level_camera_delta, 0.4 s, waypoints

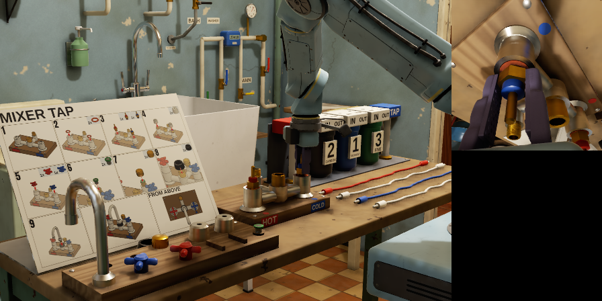R 180 329 1393, 0 100 0, 33 0 -95, 23. Base. Camera 399, 0 20 98, 100 0 0

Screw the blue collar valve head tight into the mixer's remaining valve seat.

R490500500501591500491 B500500500
